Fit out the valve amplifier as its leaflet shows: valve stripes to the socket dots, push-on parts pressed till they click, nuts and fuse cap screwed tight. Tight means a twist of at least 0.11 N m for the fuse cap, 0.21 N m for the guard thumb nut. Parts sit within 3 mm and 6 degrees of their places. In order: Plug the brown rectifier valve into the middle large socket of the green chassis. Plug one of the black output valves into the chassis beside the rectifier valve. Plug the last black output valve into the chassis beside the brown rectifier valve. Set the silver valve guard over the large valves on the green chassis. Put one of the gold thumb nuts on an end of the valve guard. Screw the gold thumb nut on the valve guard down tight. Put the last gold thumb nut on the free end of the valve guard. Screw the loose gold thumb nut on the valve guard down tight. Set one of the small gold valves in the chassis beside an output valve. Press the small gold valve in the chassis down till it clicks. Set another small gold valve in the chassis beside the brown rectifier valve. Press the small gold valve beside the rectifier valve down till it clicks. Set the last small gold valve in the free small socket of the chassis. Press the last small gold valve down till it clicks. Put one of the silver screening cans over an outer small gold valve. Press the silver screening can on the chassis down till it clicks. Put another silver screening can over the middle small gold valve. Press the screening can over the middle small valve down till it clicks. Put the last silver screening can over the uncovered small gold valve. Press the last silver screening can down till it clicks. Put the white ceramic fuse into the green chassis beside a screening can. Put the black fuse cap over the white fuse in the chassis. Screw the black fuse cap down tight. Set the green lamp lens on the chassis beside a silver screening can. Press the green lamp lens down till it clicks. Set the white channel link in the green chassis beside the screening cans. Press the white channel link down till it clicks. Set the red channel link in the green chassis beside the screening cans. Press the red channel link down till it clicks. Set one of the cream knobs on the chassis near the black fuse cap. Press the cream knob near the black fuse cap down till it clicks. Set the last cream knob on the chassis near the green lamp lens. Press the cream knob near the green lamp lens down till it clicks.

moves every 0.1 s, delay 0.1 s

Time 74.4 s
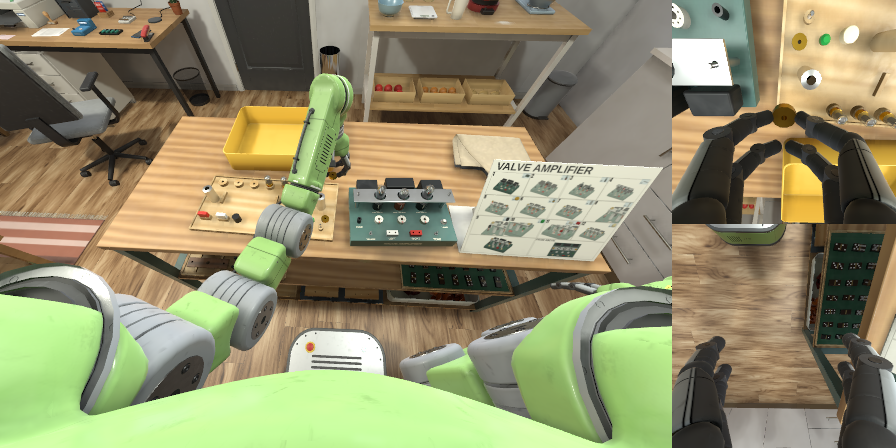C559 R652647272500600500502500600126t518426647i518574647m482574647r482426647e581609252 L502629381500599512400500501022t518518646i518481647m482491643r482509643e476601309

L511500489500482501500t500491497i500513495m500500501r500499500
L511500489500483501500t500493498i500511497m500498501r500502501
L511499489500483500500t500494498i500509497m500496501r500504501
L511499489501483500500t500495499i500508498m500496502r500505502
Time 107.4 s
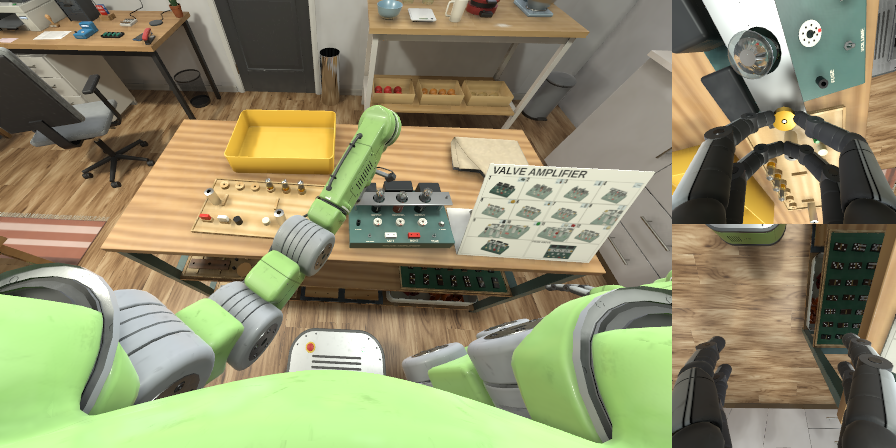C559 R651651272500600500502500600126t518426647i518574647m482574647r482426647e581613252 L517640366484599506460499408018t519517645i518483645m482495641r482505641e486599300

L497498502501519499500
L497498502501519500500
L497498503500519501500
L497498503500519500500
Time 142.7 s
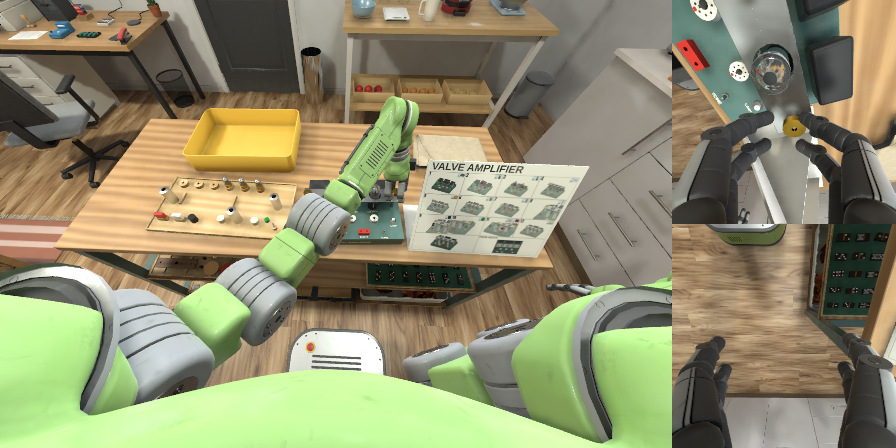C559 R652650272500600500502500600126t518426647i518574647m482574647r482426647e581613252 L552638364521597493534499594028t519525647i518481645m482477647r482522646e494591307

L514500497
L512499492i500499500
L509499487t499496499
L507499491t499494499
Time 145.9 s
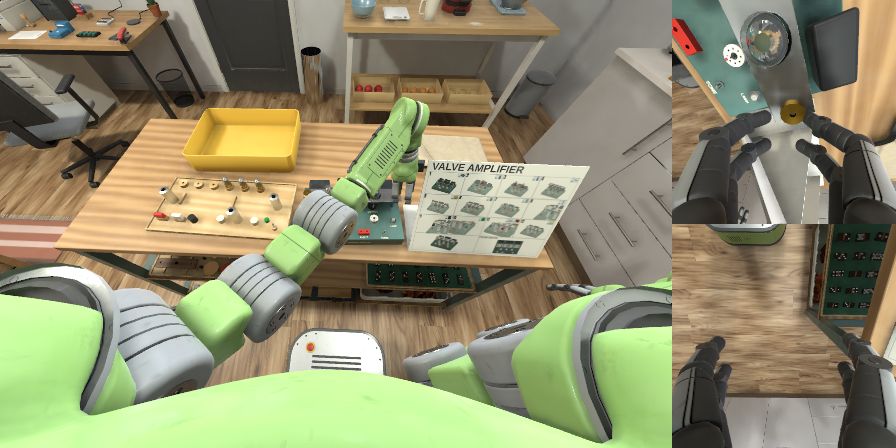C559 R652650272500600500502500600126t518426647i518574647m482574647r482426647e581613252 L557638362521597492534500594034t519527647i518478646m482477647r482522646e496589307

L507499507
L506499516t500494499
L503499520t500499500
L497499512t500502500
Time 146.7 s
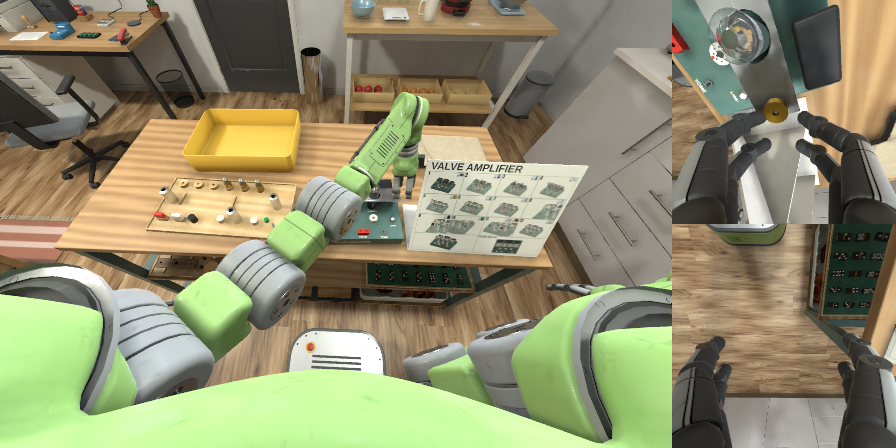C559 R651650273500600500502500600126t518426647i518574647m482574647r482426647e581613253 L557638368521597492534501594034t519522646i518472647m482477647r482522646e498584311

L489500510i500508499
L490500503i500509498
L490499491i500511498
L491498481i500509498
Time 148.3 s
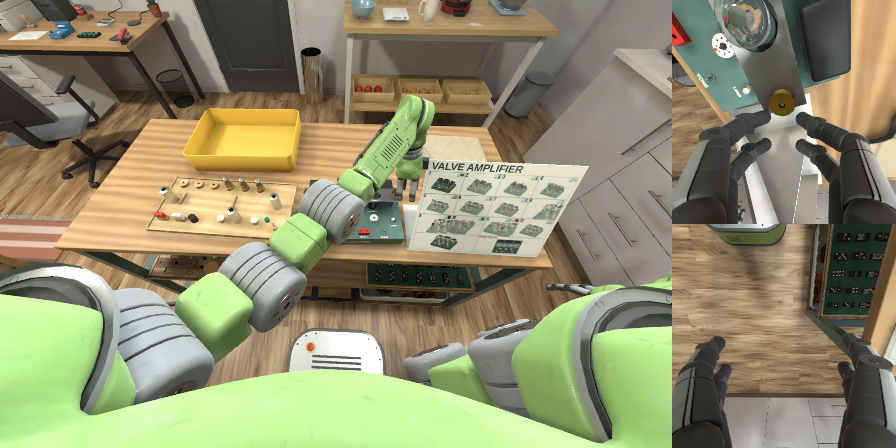C559 R651650273500600500502500600126t518426647i518574647m482574647r482426647e581613252 L561639366521597491535501594027t518520646i518477647m482477647r482522646e500585310

L490498501t501503501
L485499499
L484499502i500505499
L486499507i500506499
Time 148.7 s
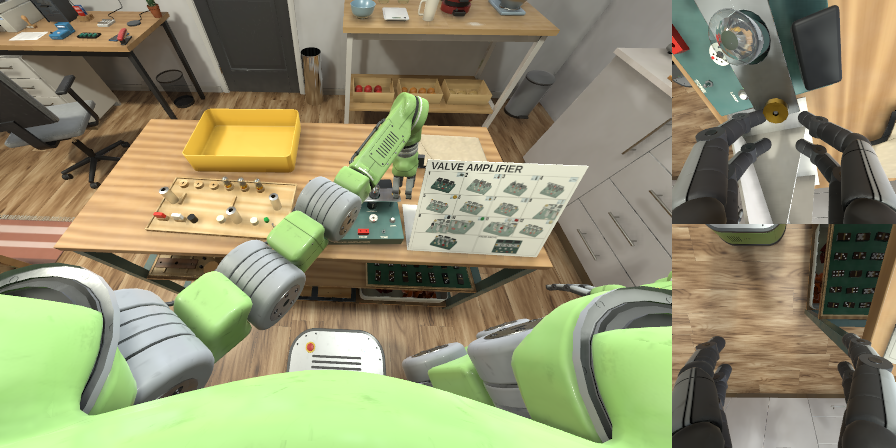C559 R651650273500600500502500600126t518426647i518574647m482574647r482426647e581613253 L557638368521597492534501594035t519523647i518472648m482477647r482522646e498584311

L489499510i500508498
L490499503i500509498
L490499491i500511498
L491499481i500509498
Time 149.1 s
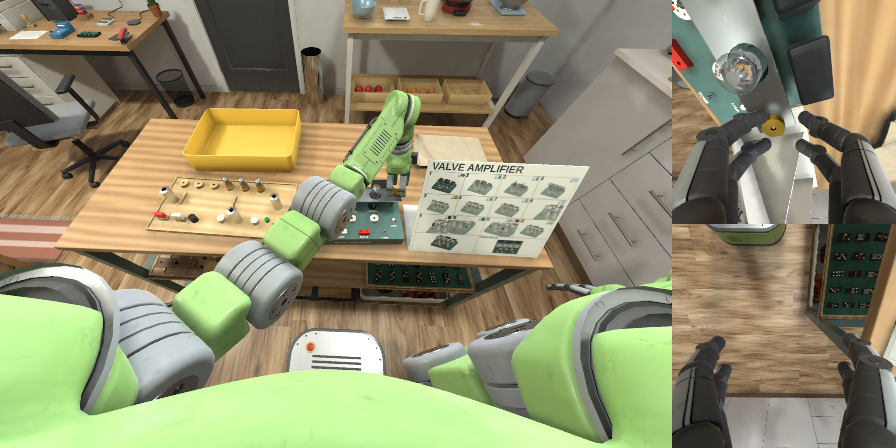C559 R652650272500600500502500600126t518426647i518574647m482574647r482426647e581613252 L553638369521597492534501594031t519523647i518476647m482477647r482522646e496585312

L494499478i500501500
L501499486i500497501
L507499497i500496501
L512500499
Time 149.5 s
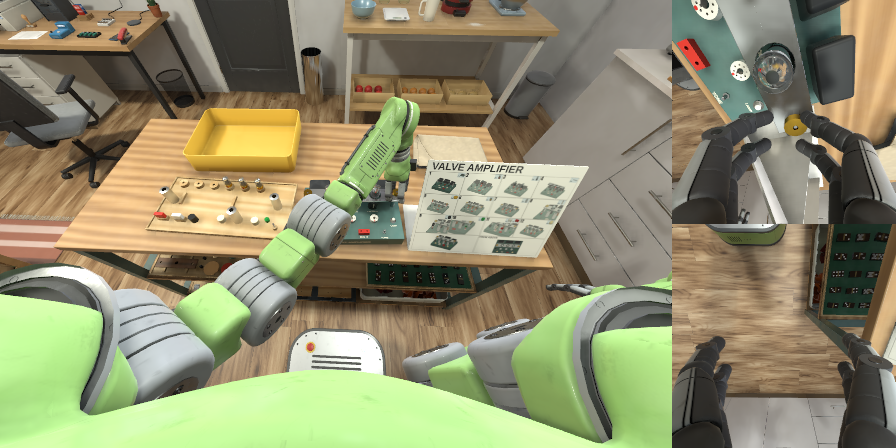C559 R652650272500600500502500600126t518426647i518574647m482574647r482426647e582613253 L552638364521597493534500594030t519525647i518480646m482477647r482522646e494591307

L514500495t499497499i500498500
L512500490
L508499487t499495499
L506499495t499493498
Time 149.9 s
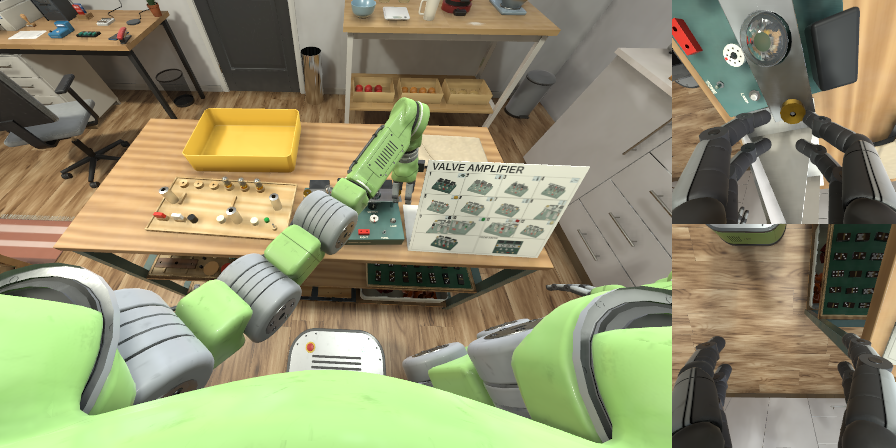C559 R652650272500600500502500600126t518426647i518574647m482574647r482426647e581613252 L557639362521597492534500594034t519527647i518477647m482477647r482522646e497589307

L507499507
L506499517t500494498
L503499520t501500500
L497499512t501502501
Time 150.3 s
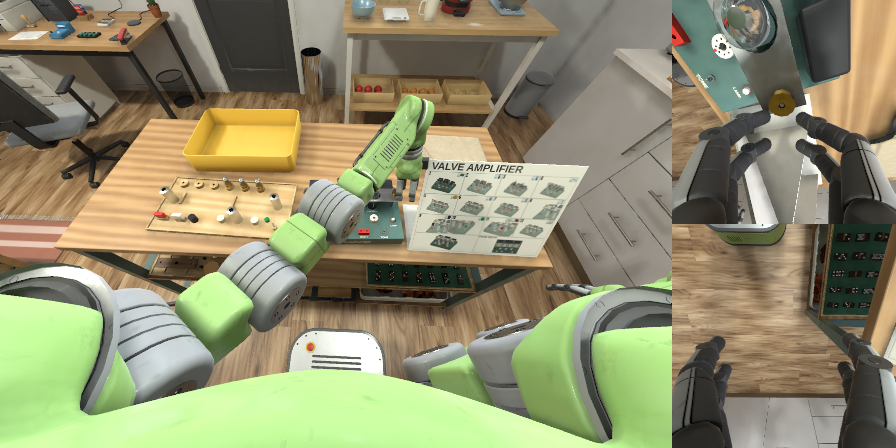C559 R652650273500600500502500600126t518426647i518574647m482574647r482426647e581613252 L561639366521597491535501594027t518520645i518477647m482477647r482522646e500585310

L491498501t500503501
L490499497i500505499
Li500506499
Li500506499
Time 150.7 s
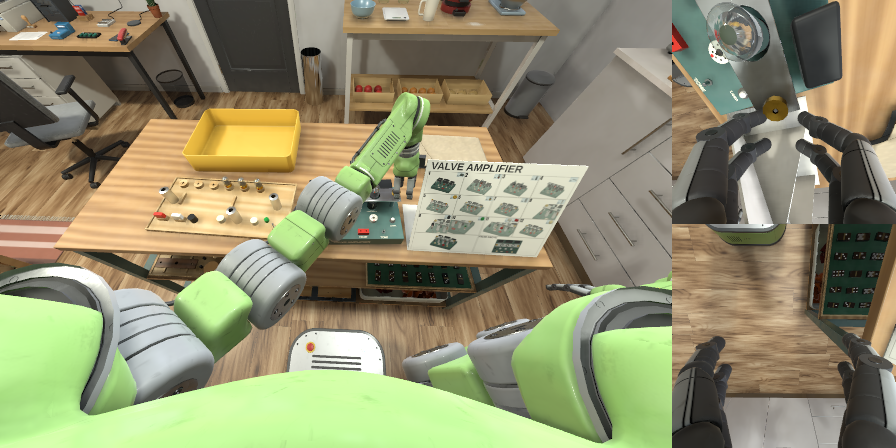C559 R651650273500600500502500600126t518426647i518574647m482574647r482426647e581613253 L559638367521597492534501594033t518523646i518473647m482477647r482522646e498584311

Li500506498
Li500507498
L497499500i500508498
L493499502
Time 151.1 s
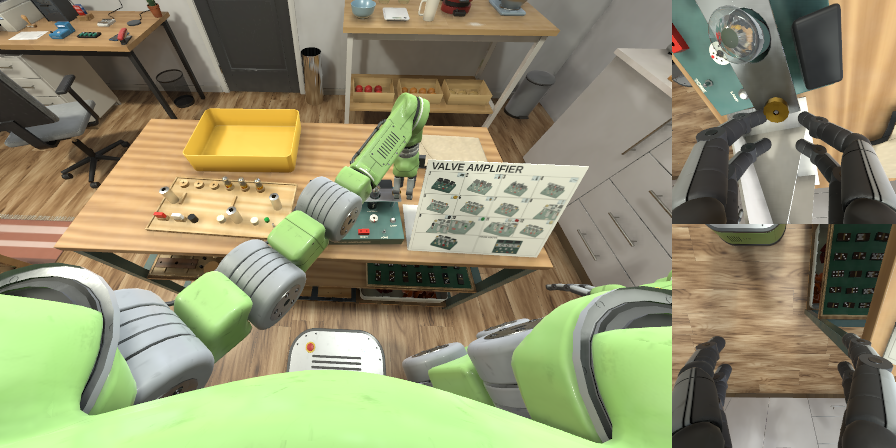C559 R651650273500600500502500600126t518426647i518574647m482574647r482426647e581613253 L559639367521597492534501594033t518523646i518474647m482477647r482522646e499584311

L488499504i500509498
L487499508
L489499511i500511497
L490499503i500512497
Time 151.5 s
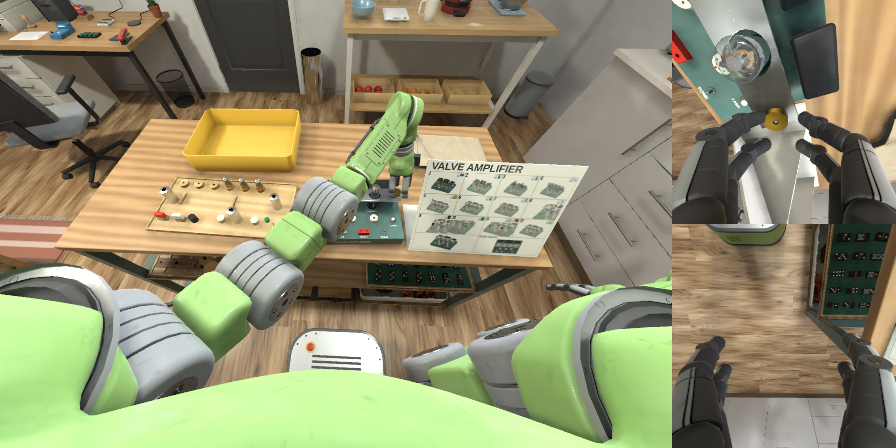C559 R651650273500600500502500600126t518426647i518574647m482574647r482426647e581613253 L555639369521597491534501594034t518523646i518472647m482477647r482522646e497585312

L490499490i500513497
L492499481i500510497
L495498478i500501500
L501498486i500494502
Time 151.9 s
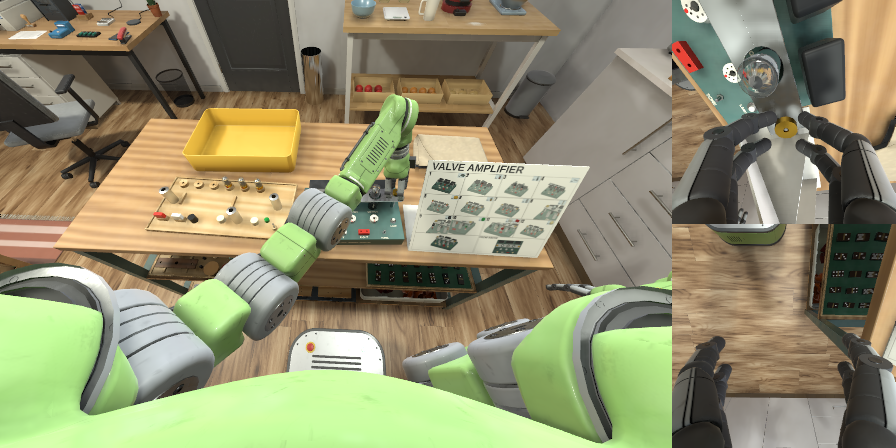C559 R652650272500600500502500600126t518426647i518574647m482574647r482426647e581613252 L552638365521597492534500594022t518523646i518485644m482477647r482522646e494590308

L507500497i500493502
L512500499i500494502
L514500495t500497500
L512500490t500496499
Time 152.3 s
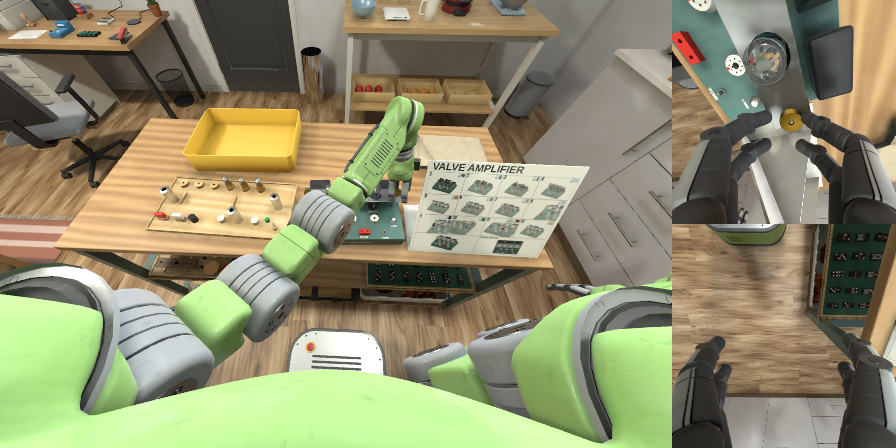C559 R652650272500600500502500600126t518426647i518574647m482574647r482426647e582613252 L555638364521597492534500594032t519526647i518478647m482477647r482522646e496590307

L508499487t500494499i500499500
L506499496
L507499508t499492499
L506499517t499494499
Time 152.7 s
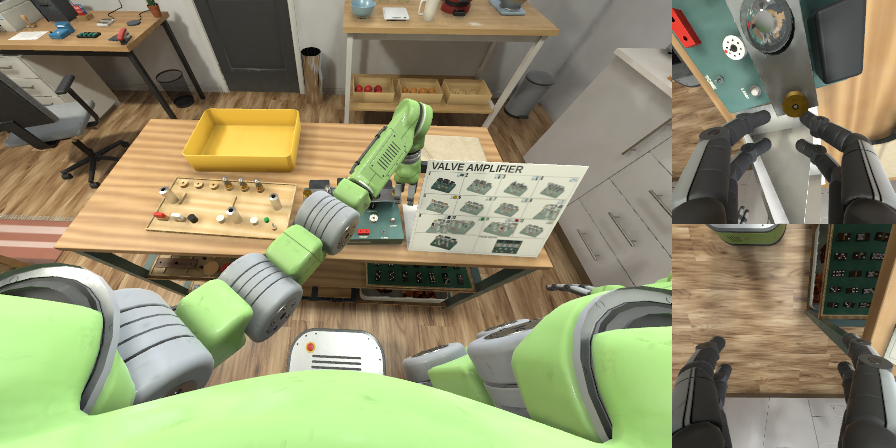C559 R651650272500600500502500600126t518426647i518574647m482574647r482426647e581613252 L559639362521597492535500594030t519523647i518477647m482477647r482522646e498589307

L503499519t499500500
L496499511t500503500
L490498501
L485499499i500505499
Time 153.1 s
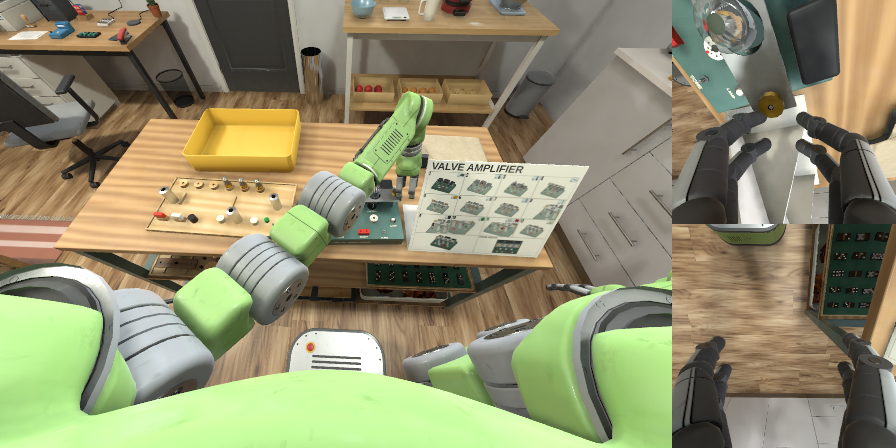C559 R651650272500600500502500600126t518426647i518574647m482574647r482426647e581613252 L560639368521597491534501594033t518522646i518473648m482477647r482522646e500582312

L484499502
L486499507i500507498
L490499510i500508498
L491500502i500509498
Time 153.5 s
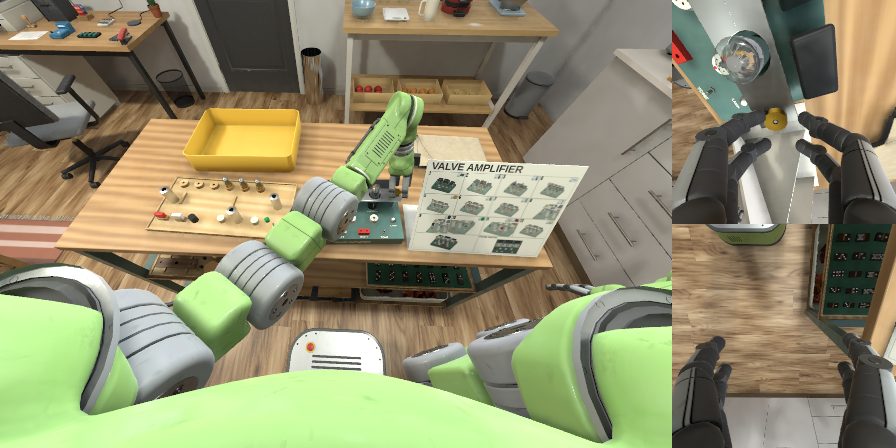C559 R652650273500600500502500600126t518426647i518574647m482574647r482426647e581613253 L555638370521597492534501594035t518523646i518472648m482477647r482522646e497585312

L490499490i500511497
L491499481i500509498
L494498478i500501500
L501499486i500496501
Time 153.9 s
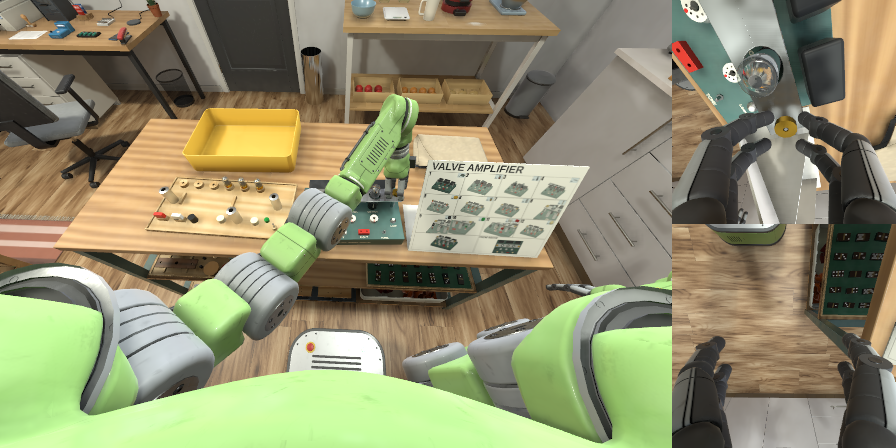C559 R652650272500600500502500600126t518426647i518574647m482574647r482426647e581613252 L552638365521597492534500594025t518523646i518482645m482477647r482522646e494590309

L508500497
L512500499
L514500495t500497500
L511500489t500496500
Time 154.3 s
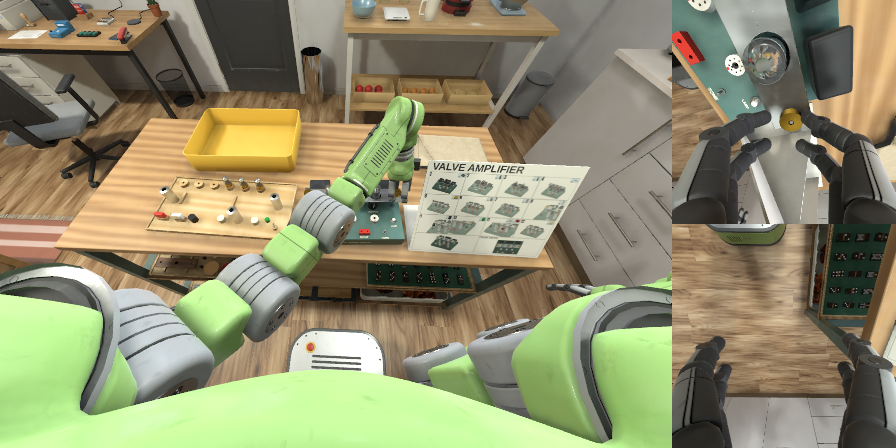C559 R652650272500600500502500600126t518426647i518574647m482574647r482426647e582613252 L555638364521597492534500594032t519526647i518478646m482477647r482522646e496590307

L508499487t500495499
L507499496t499493499
L507499508t499492498
L506499517
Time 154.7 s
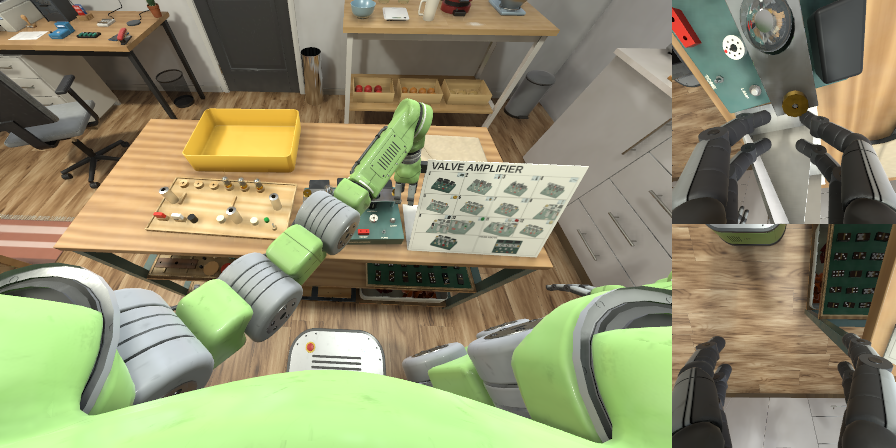C559 R651650272500600500502500600126t518426647i518574647m482574647r482426647e581613252 L559639362521597492535500594029t518523647i518478646m482477647r482522646e498589307

L503500519t500500499
L496499511t501503501
L489498501i500501500
L485499499
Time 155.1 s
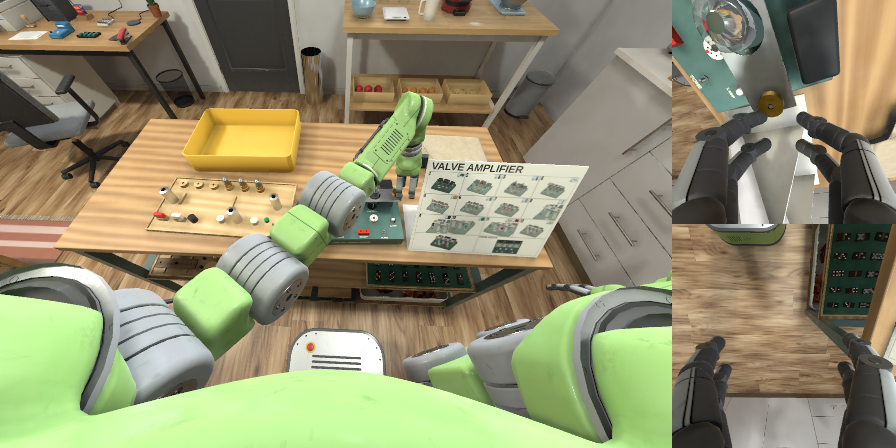C559 R651650272500600500502500600126t518426647i518574647m482574647r482426647e581613252 L560639368521597491534501594033t518522646i518473647m482477647r482522646e500582312

L484499502i500506499
L486499507
L490500510i500508499
L491500502i500509498
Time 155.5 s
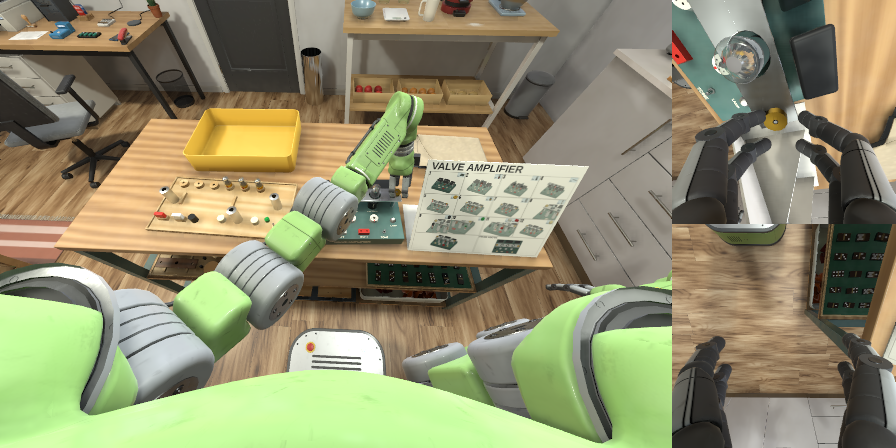C559 R652650273500600500502500600126t518426647i518574647m482574647r482426647e581613253 L555639370521597492534501594035t519523647i518472648m482477647r482522646e497585312

L490499490i500510498
L491499481i500509498
L494498478i500501500
L501499486i500497501
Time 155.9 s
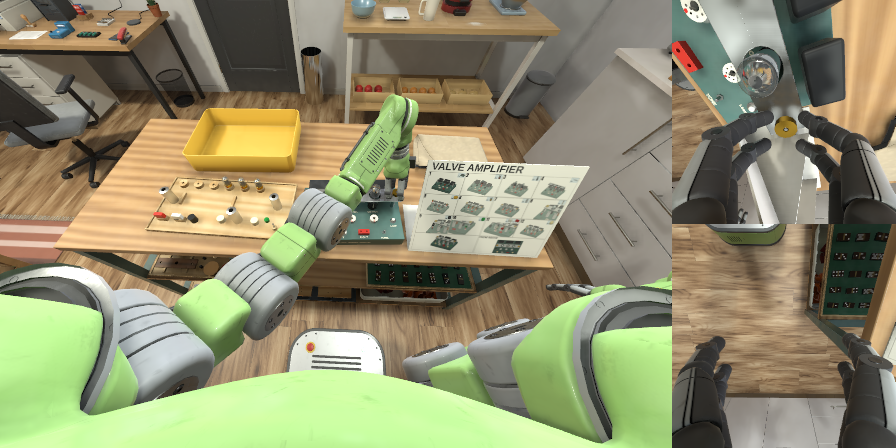C559 R651650272500600500502500600126t518426647i518574647m482574647r482426647e581613252 L552639365521597492534500594026t519523647i518481646m482477647r482522646e494590309

L508500497
L512500499t499497499
L514499495i500498500
L512499489
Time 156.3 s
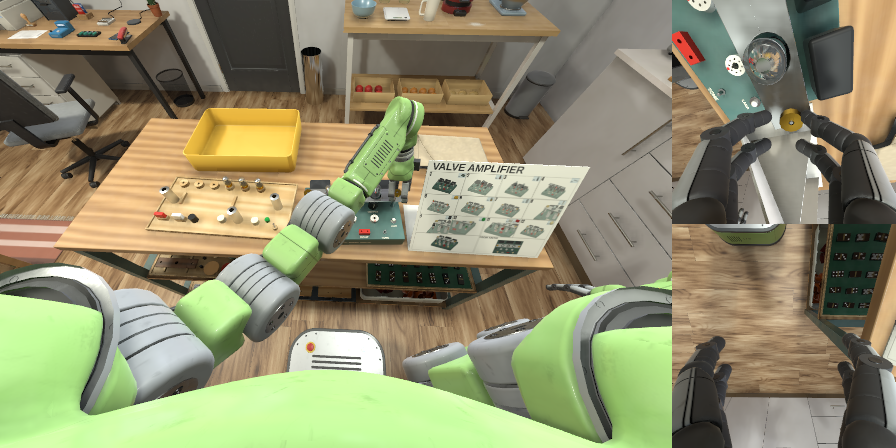C559 R652650272500600500502500600126t518426647i518574647m482574647r482426647e582613252 L555639364521597492534500594032t519526647i518478647m482477647r482522646e496590307

L508499487t499495498
L507499495t499493498
L507499508t499492498
L506499517
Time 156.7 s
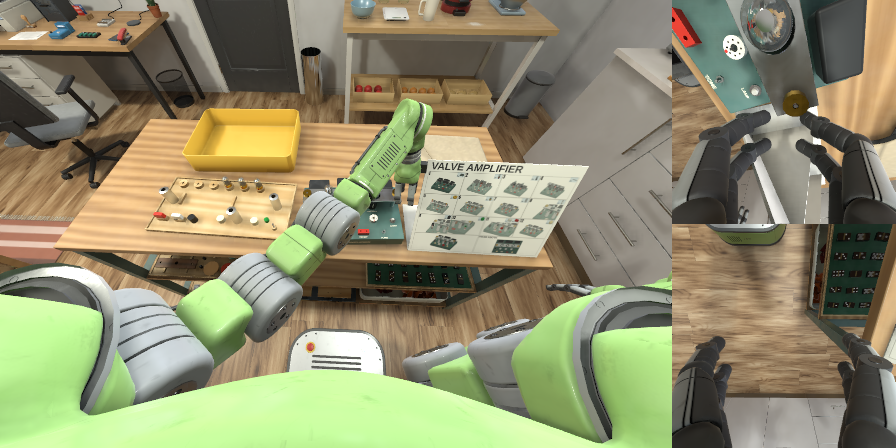C559 R651650272500600500502500600126t518426647i518574647m482574647r482426647e581613253 L559638362521597492535500594030t518523646i518477647m482477647r482522646e498590307

L502500520t501500500
L496499511t501502501
L491498500t501503501
L490499497i500505499
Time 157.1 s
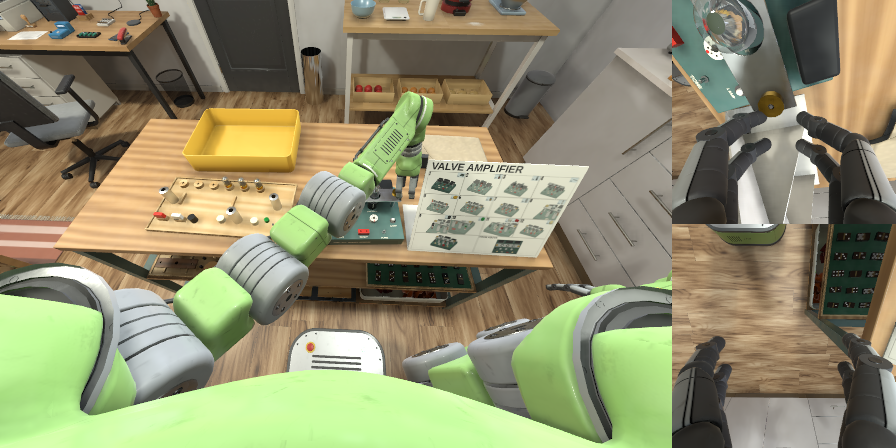C559 R651650272500600500502500600126t518426647i518574647m482574647r482426647e581613252 L560639367521597491534501594032t518521646i518473647m482477647r482522646e500582312

hold
Li500505499
Li500506499
L497499501i500507498
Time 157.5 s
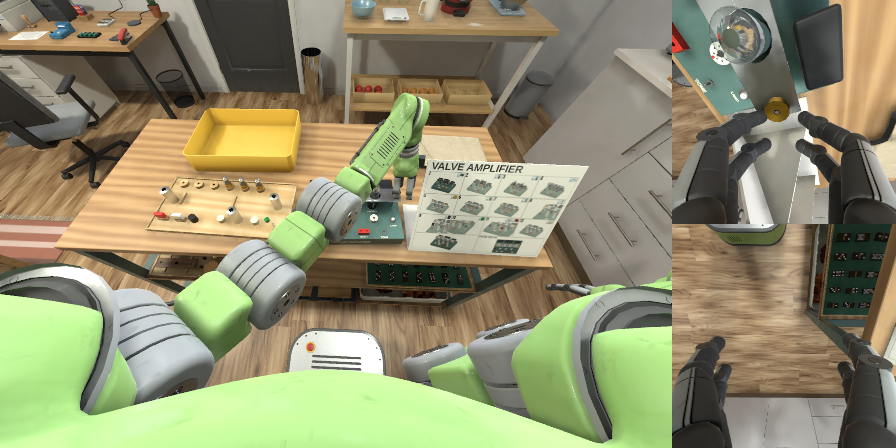C559 R651650273500600500502500600126t518426647i518574647m482574647r482426647e581613253 L559639367521597492534501594033t519523647i518473647m482477647r482522646e499585311

L494499502i500508498
L489499504i500509498
L488499508i500510497
L489499510i500511497
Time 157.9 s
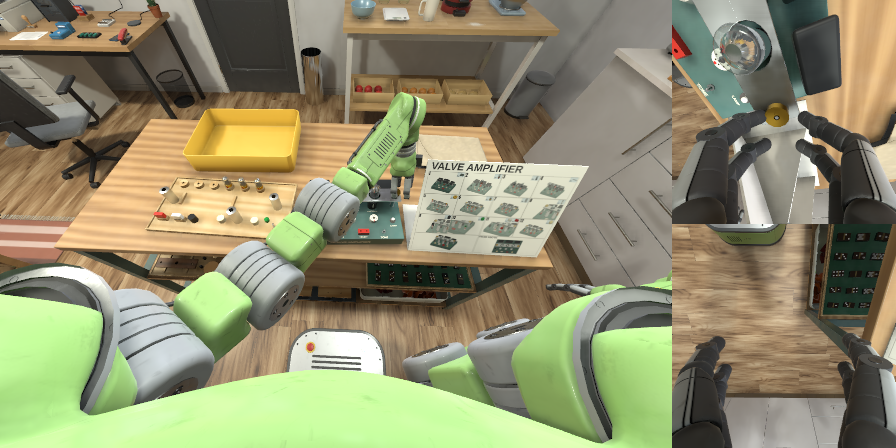C559 R651650273500600500502500600126t518426647i518574647m482574647r482426647e581613253 L556639368521597491534501594034t519523647i518472648m482477647r482522646e497585312

L488499503i500513497
L489499491i500515496
L492499481i500510497
L495498478i500499500
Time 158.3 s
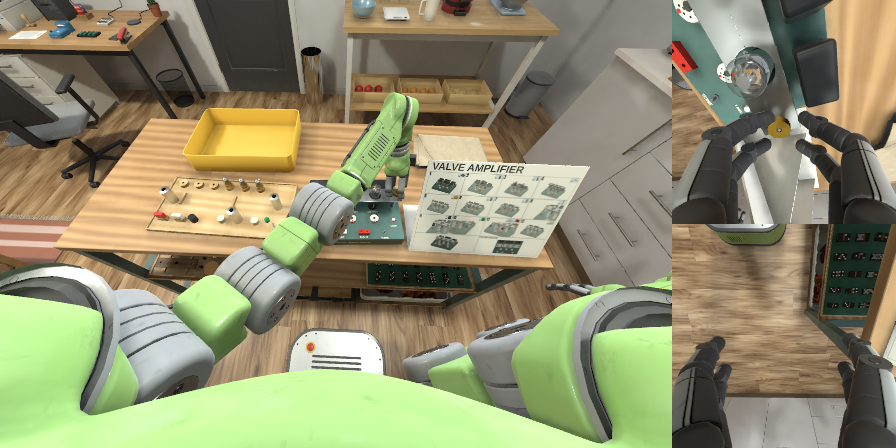C559 R652650272500600500502500600126t518426647i518574647m482574647r482426647e581613252 L552639367521597492534500594024t519523647i518483645m482477647r482522646e495588310

L501499487i500494502
L508500497i500493503
L512500499
L514499495i500497501
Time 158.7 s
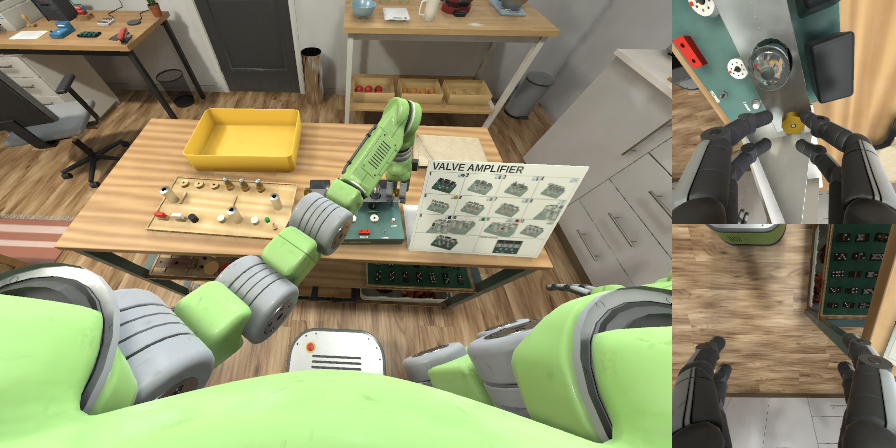C559 R652650272500600500502500600126t518426647i518574647m482574647r482426647e582613252 L554639364521598492534500594030t519525647i518479646m482477647r482522646e495591307

L512499489t498497499
L508499487t499495499
L507499495t499493499
L506499508t500493499
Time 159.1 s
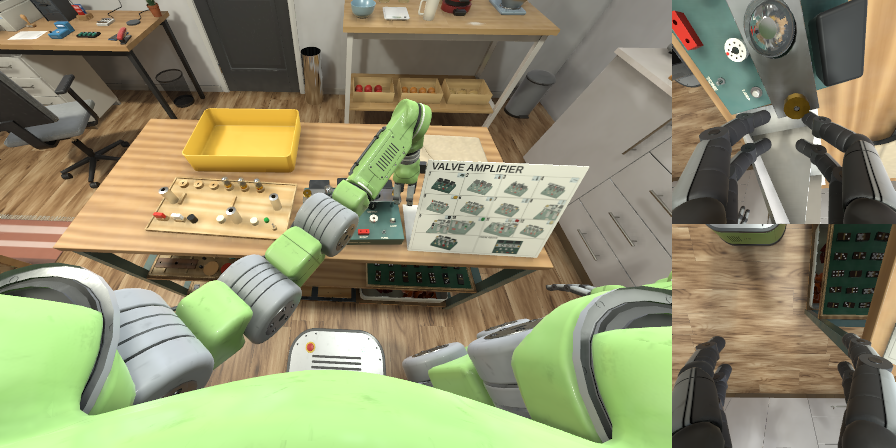C559 R651650272500600500502500600126t518426647i518574647m482574647r482426647e581613252 L558639361521597492534500594033t518526647i518477647m482477647r482522646e497590306

L497499512t500495499
L487499509500499500500t500501500
L488500505501493501500
L495499502501487502500
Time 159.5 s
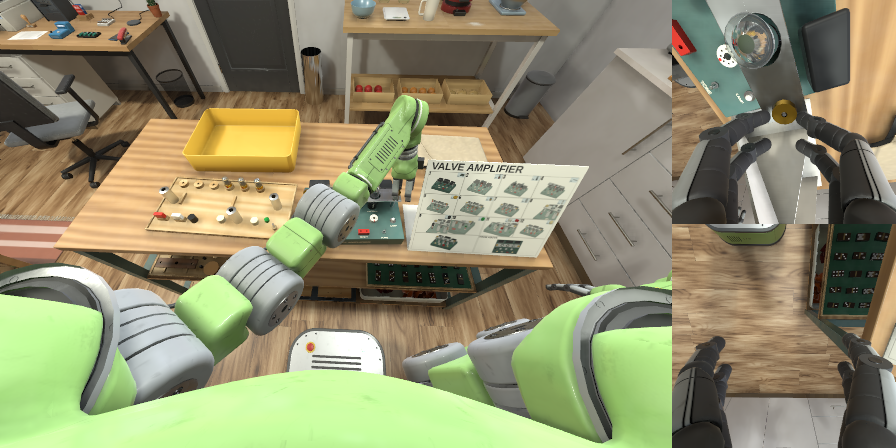C559 R651650272500600500502500600126t518426647i518574647m482574647r482426647e581613252 L557639366521598492533501594028t518521646i518477647m482477647r482522646e498587309

L499499500500484502500
L500499500500483502500
L499500501500482502500
L499500501501482501500
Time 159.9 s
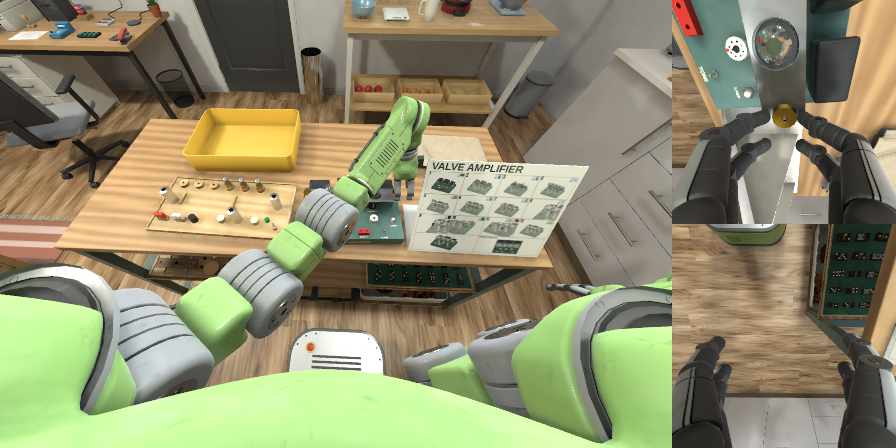C559 R652650272500600500502500600126t518426647i518574647m482574647r482426647e581613252 L556639367519598497509501600029t518522647i518477647m482477647r482522646e497589308

L499500501501483501500
L499500501500484501500
L499499500500490501500
hold
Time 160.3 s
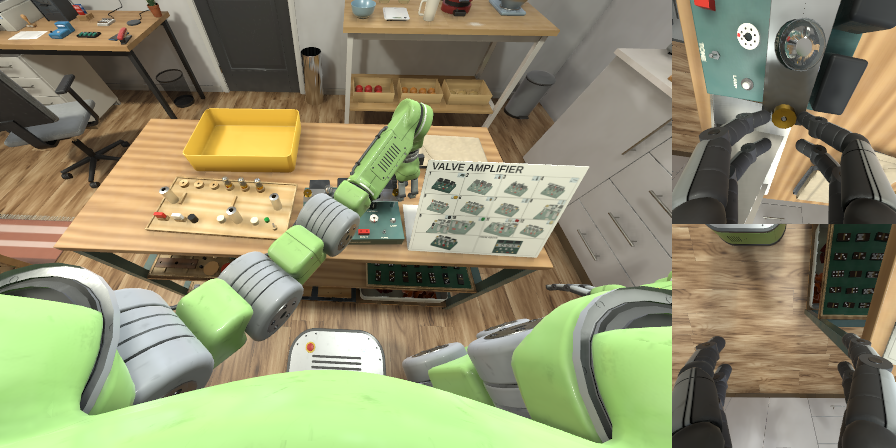C559 R652650272500600500502500600126t518426647i518574647m482574647r482426647e581613252 L556639368517598502484501599029t518522647i518477647m482477647r482522646e498592307

hold
L499499499501500500500t500498500i500503500m500502500r500499501
Lt500495500i500506500m500505500r500496501
hold
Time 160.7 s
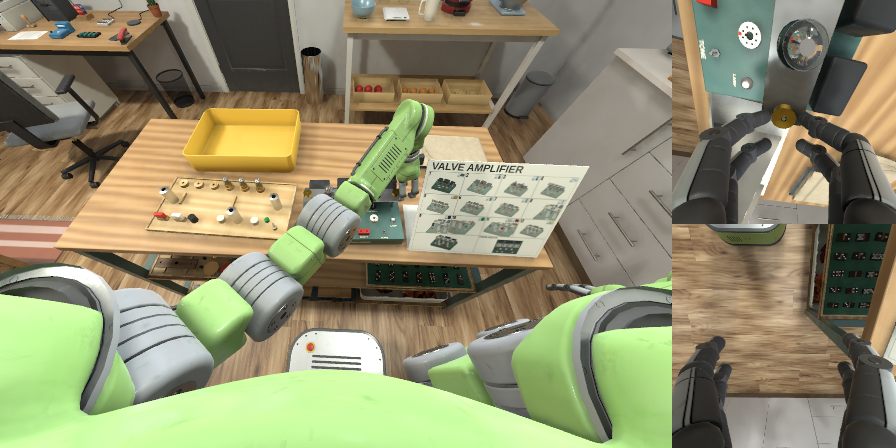C559 R651650272500600500502500600126t518426647i518574647m482574647r482426647e581613252 L556639368517599503483500599028t518521647i518478647m482478647r482522647e498592307

Lt500495500i500501500m500505500r500494500
Lt500499500i500503499
L499500499500501500500t500487495i500520492m500517493r500482493
L500500498500508500500t500476488i500536481m500531483r500469482
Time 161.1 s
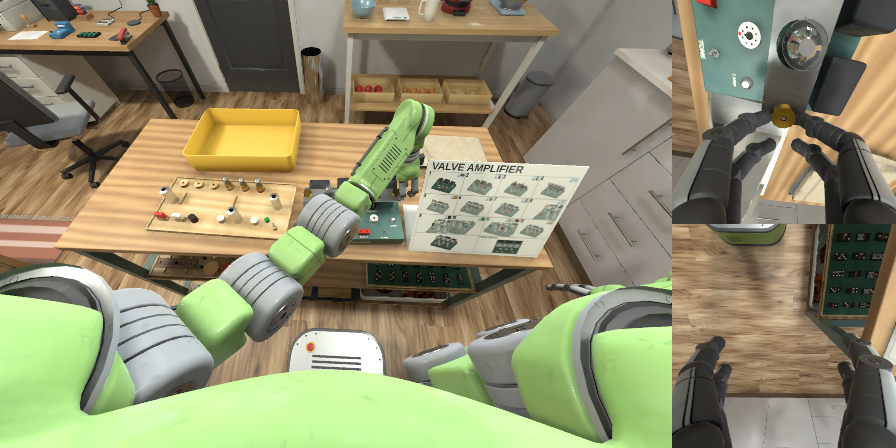C559 R652650272500600500502500600126t518426647i518574647m482574647r482426647e581613252 L556639368517599503483500599025t518519647i518479647m482484647r482516647e498592307

L500499497500515500500t500471485i500542476m500535478r500465478
L499499496500518499500t500473487i500539479m500523486r500477486
L499498496500519499500m500522487
L498498496500519500500i500538481m500521488r500479488
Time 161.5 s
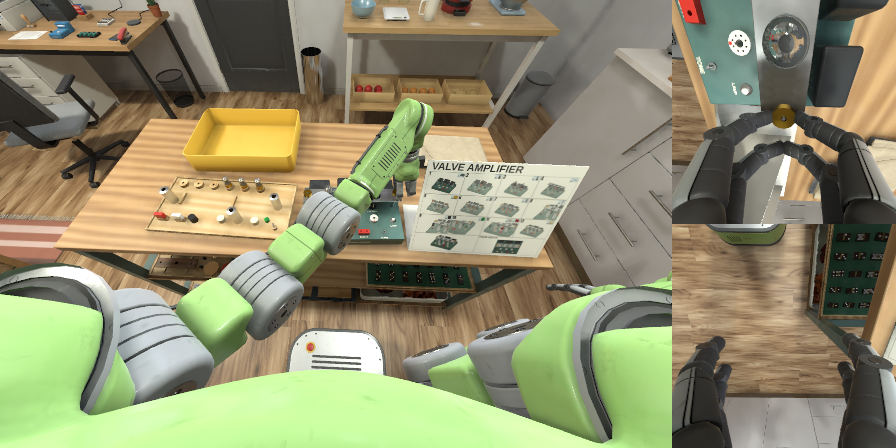C559 R652650272500600500502500600126t518426647i518574647m482574647r482426647e581613252 L557639367517598500504500600020t518517646i518481646m482495641r482505641e498591307

L498499496500518500500t500475488i500537481
L498498496500518500500i500536481m500520489r500480488
L498499496500519500500t499476489i500536482r500480489
L498499497500519500500t499476489i500535482m500519490r500481489
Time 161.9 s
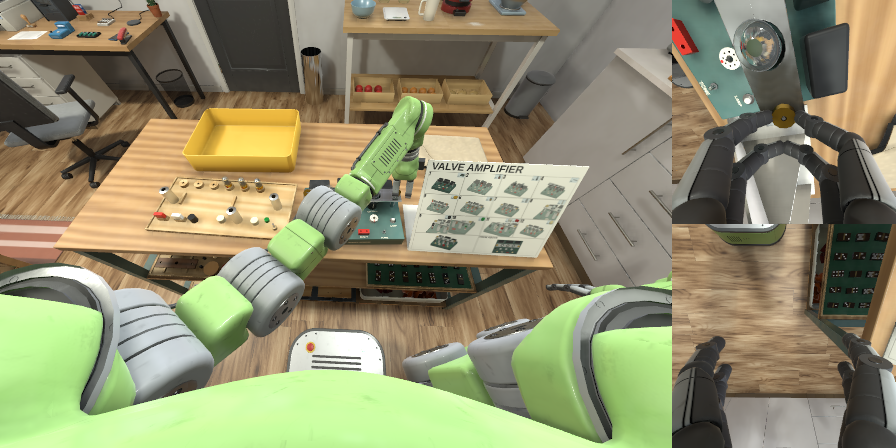C559 R651650272500600500502500600126t518426647i518574647m482574647r482426647e581613252 L556639366516598495531500595021t519518646i518481647m482495642r482505642e498588308

L498499496500519500500r500481490
L498499496500519500500i501535483m500518490
L499499496500519500500t499477489i501533483r500482490
L498499496500519500500
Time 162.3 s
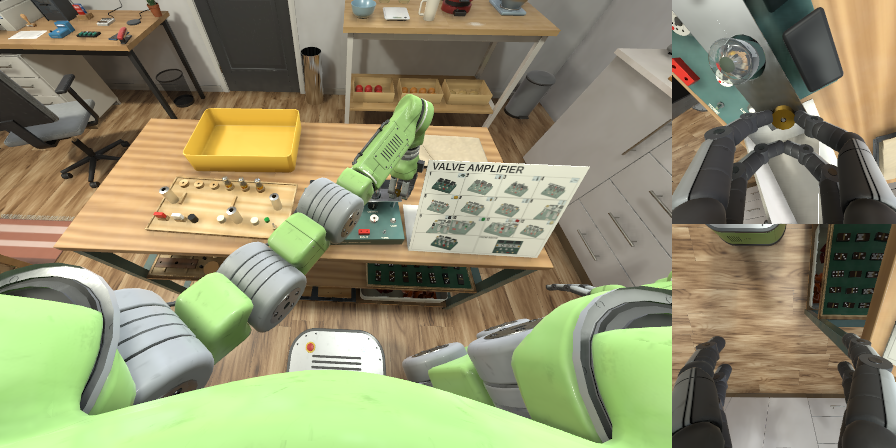C559 R652650272500600500502500600126t518426647i518574647m482574647r482426647e581613252 L556639365514599490557500582020t519517646i518481647m482495642r482505642e499584310

L497498496500517500500t499479490i501532484m500516491r500483490
L497499498500511500500t499480491i501531485r500484491
Li501531485m500516492
Li501531485
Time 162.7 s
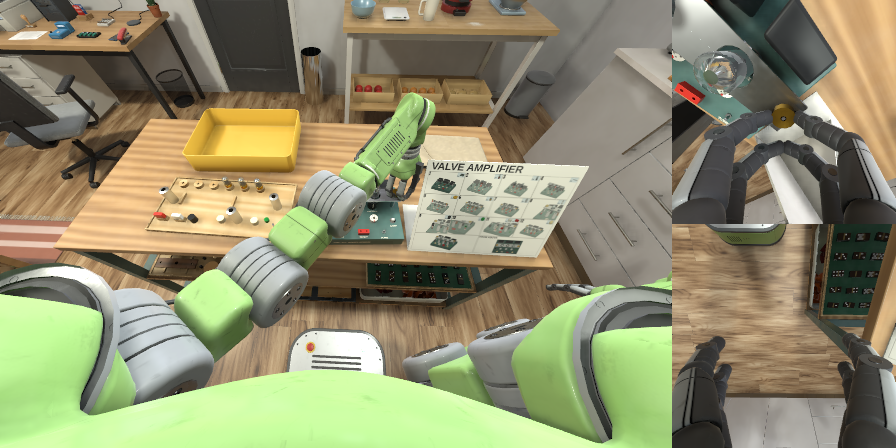C559 R651650272500600500502500600126t518426647i518574647m482574647r482426647e581613252 L555639364512598487572501569020t519517646i518481647m482495642r482505642e500580311

hold
Lt499485494i501524490m500512494r500488494
Lt500495498i500509497m500504498r500496498
Lt500501500i500499500m500499500r500501500
Lt500501500i500499500m500499500r500501500
Lt500502500i500498500m500498500r500501500
L499499498t500502500i500498500m500498500r500502500
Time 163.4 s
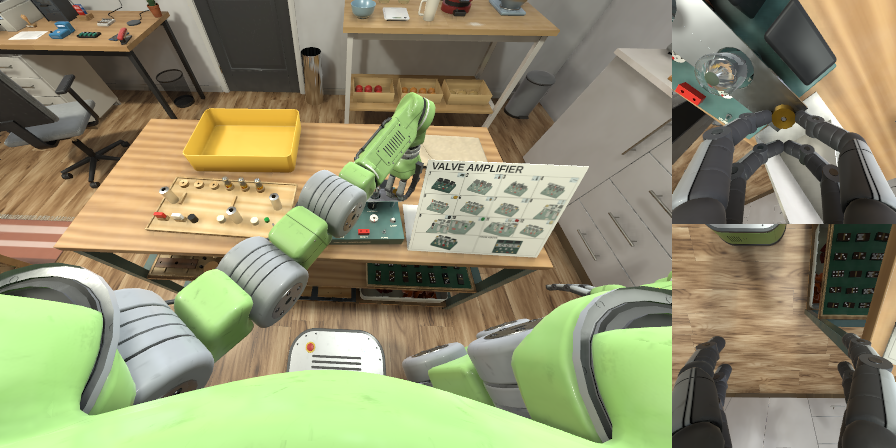C559 R651650272500600500502500600126t518426647i518574647m482574647r482426647e581613252 L555639364512599487572500569024t519519646i518479647m482493643r482507643e500580311

Lt500506500i500495500m500492501r500508501
Lm500488502r500512502
Lt500503500i500498499m500488503r500513503
Lm500490502
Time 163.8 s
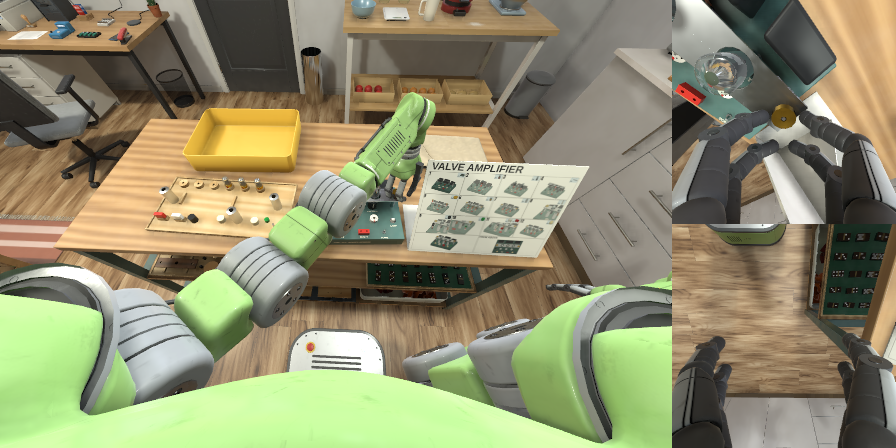C559 R651650272500600500502500600126t518426647i518574647m482574647r482426647e581613252 L555639364512599487572500569034t519525646i518475647m482485644r482515644e500580311

Lm500494502r500506502
Lt499499500i500501500
L499499499501499500500m500498501
L499499500501492500500r500501500
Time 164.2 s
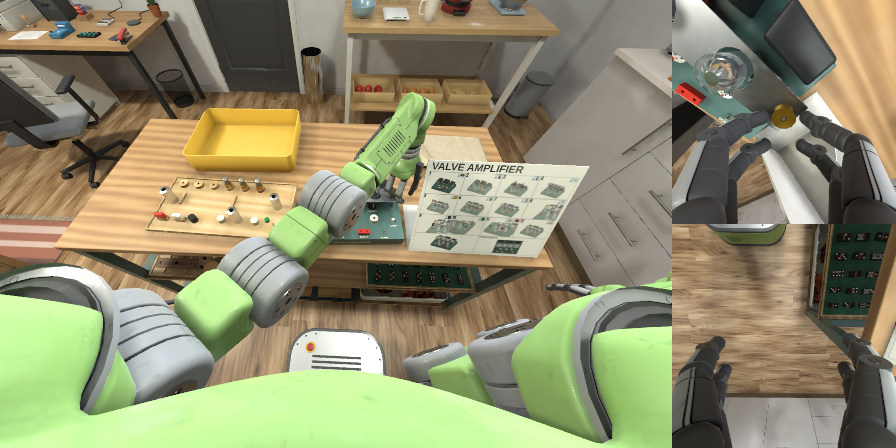C559 R651650272500600500502500600126t518426647i518574647m482574647r482426647e581613252 L555639364512599487572500569033t519524646i518476646m482477646r482523646e500580311

L499499500500485500500r500501500
L499499500500482501500
L499499501501482501500
L499499501501482500500
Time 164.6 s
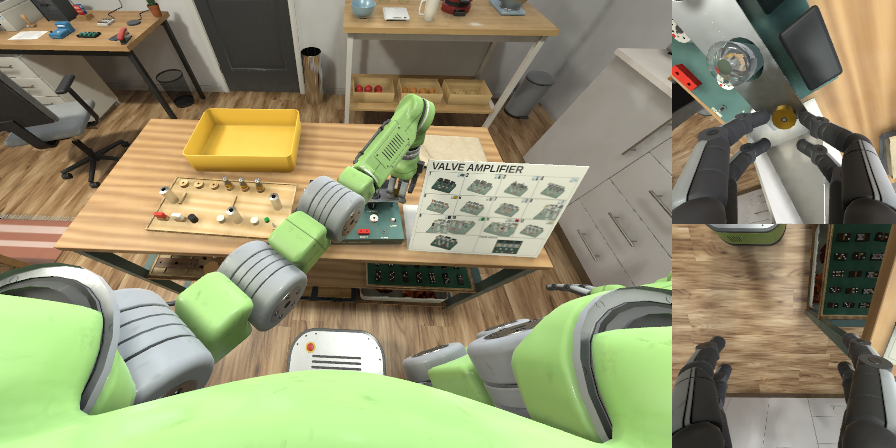C559 R651650272500600500502500600126t518426647i518574647m482574647r482426647e581613252 L556639365513599491556500583032t518524646i518476646m482476647r482524646e500583310

L499499501500481500500
L500499501500481500500
L500499501500482500500
L500500500500482500500
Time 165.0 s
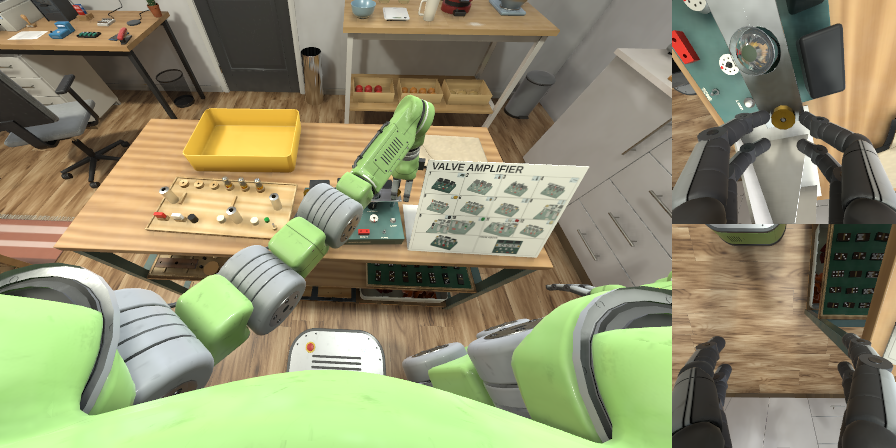C559 R651650272500600500502500600126t518426647i518574647m482574647r482426647e581613252 L556639366515599495530500595032t518524646i518476646m482476647r482524647e499587309

L499499500501482500500
L499499501501482499500
L500499501500482499500
L500499501500481499500
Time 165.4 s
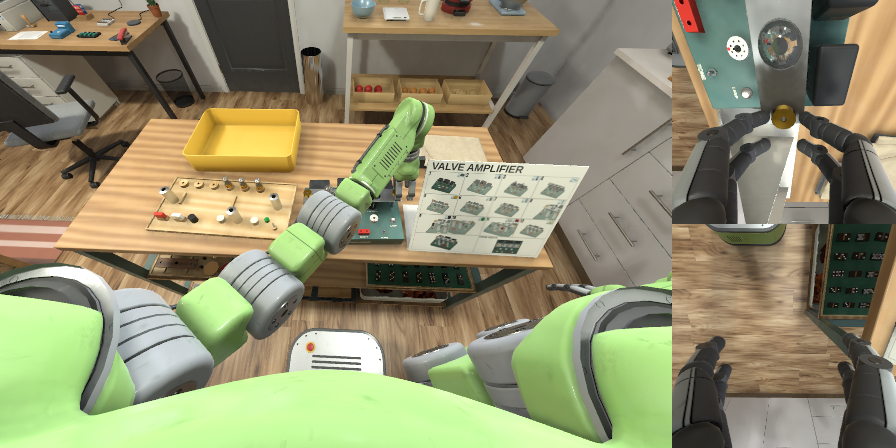C559 R651650272500600500502500600126t518426647i518574647m482574647r482426647e581613252 L556639367516599500503499600032t518524646i518476646m482476647r482524647e498590308

L499499501500483499500
L499500500500490499500
hold
hold
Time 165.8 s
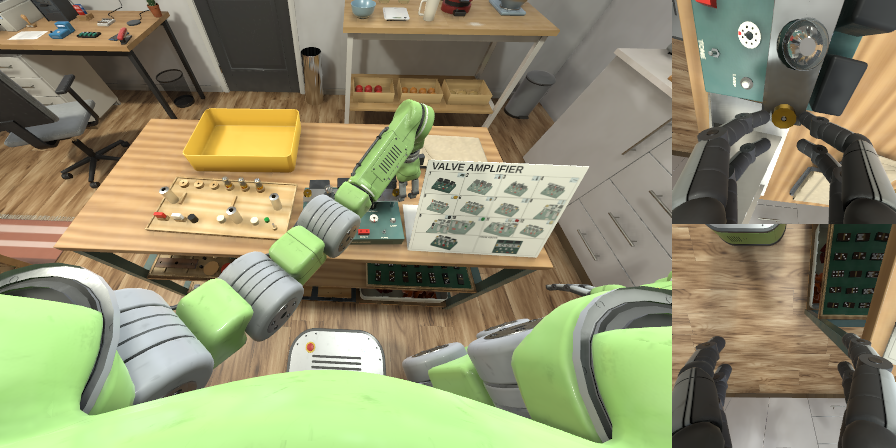C559 R651650272500600500502500600126t518426647i518574647m482574647r482426647e581613252 L557639368517599503483500599032t518524646i518476646m482476647r482524647e498592307

hold
hold
hold
L499498499
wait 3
L498499498t500495500i500505500m500505500r500495500
Lt500490500i500510500r500490500
